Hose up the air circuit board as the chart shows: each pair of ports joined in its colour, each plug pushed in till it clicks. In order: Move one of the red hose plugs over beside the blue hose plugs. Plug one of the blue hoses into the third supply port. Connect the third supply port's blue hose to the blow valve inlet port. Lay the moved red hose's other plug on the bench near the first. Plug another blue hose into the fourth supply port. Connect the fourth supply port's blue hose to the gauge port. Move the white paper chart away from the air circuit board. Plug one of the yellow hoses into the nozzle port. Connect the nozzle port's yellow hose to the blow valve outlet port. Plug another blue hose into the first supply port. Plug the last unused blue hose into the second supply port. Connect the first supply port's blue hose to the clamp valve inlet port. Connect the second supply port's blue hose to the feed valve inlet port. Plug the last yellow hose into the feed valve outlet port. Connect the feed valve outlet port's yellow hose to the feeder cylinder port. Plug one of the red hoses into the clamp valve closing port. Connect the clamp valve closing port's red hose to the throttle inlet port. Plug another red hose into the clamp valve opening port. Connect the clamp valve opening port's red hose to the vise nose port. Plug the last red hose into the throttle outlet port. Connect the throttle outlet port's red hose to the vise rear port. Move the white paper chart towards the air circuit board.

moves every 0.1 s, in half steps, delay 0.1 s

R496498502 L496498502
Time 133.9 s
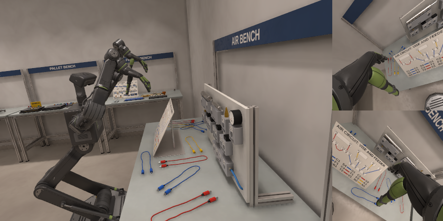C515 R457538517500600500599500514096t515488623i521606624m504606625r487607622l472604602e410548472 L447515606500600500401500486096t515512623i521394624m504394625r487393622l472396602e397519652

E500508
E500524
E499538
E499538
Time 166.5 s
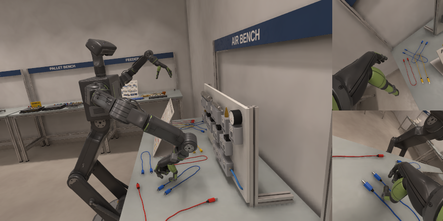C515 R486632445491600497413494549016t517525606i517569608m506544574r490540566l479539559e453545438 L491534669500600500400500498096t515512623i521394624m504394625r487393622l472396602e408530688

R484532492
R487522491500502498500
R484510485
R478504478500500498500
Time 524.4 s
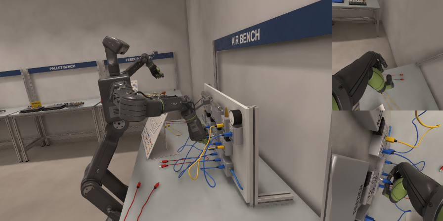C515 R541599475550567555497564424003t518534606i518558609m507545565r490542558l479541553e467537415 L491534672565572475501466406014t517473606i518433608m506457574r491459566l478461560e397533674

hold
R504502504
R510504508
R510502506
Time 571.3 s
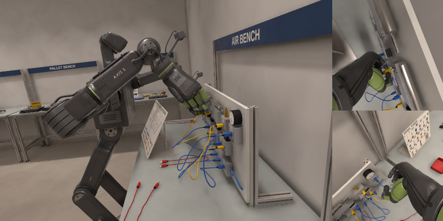C515 R524535404544571555546534418014t517527606i517567608m506544574r490540566l479539560e428531380 L546572488552565445492439421002t518466606i518442609m506455563r490457556l478458551e507517567

L504492502t503480487i505522484
L507492503t503478486i506523483r499500499
L512492503m500500499l500499499
L512492503i506524482
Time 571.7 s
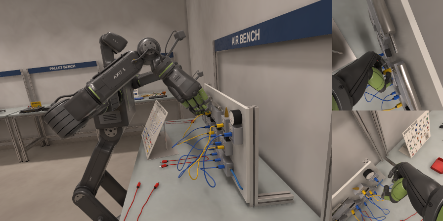C515 R524535405544571555546534418014t517527606i517567608m506544574r490540566l479539560e428531380 L547571488552565445492439421001t519465605i518442610m506455564r490457557l479459552e507517566

L514492504t503480487
L516494504
L516494504499500497500
hold
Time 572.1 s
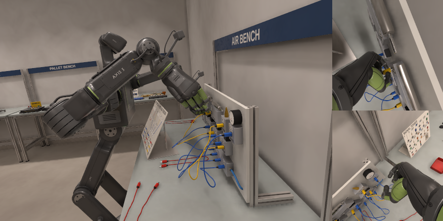C515 R523534405544571555547534418014t517527606i517567608m506544574r490540566l479539560e428531380 L547571488552565444492439421001t518464605i518442610m506455563r489457556l478458551e507517566

hold
L507492503
L501490503
L503488503
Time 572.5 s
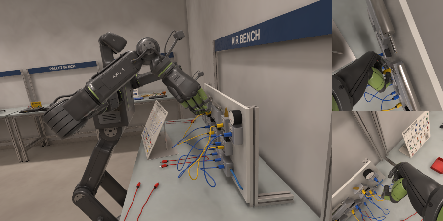C515 R524535404544571555546534418014t517527606i517567608m506544574r490540566l479539560e428531380 L547571488552565445492439421001t518464605i518442610m506455563r489457556l478458551e507517566

L505488504
L509488504
L512488503
L514488504
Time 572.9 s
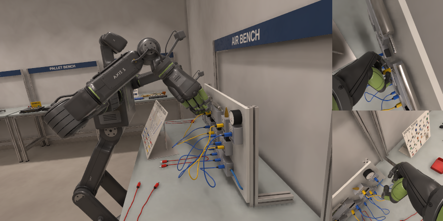C515 R524535405544571555546534418014t517527606i517567608m506544574r490540566l479539560e428531380 L547571488552565444492439421001t518464605i518442610m506455563r489457556l478458551e508517566

L516488504t503481488i506524480
hold
hold
hold
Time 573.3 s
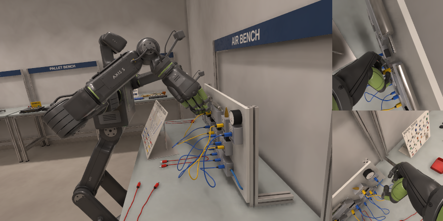C515 R524535405544571555546534418014t517527606i517567608m506544574r490540566l479539560e428531380 L548571488551565444492439421001t518464605i518442610m506455563r489457556l478458551e507517566

L507488503
L501486503
hold
L506486502
L507486503
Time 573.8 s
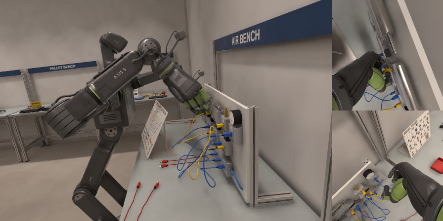C515 R524535405544571555546534418014t517527606i517567608m506544574r490540566l479539560e428531380 L548571488551565444493439421001t518464605i518442610m506455563r489457556l478458551e507517566

L510486502
L512486503t503481489i506525479
L514486504
hold
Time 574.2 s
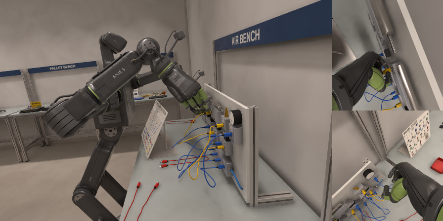C515 R524535405544571555546534418014t517527606i517567608m506544574r490540566l479539560e428531380 L548571488551565444493439421000t518464606i518442610m506455563r489457556l478458551e507517566

Lt502480487i506525481
hold
hold
hold
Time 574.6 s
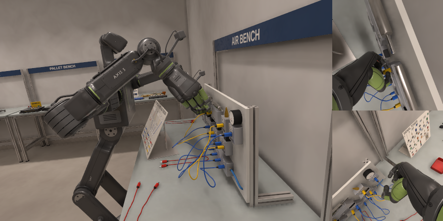C515 R524535405544571555546534418014t517527606i517567608m506544574r490540566l479539560e428531380 L549571488552565444493439421000t518464606i518441611m506455563r489457556l478458551e507517566

L504492502t502485490i505520486
L500496500t501495497i502508496
L487500499t500501500i500499500
L475504498t500504501i500497500e498492495
L465506496t499505501i499495500
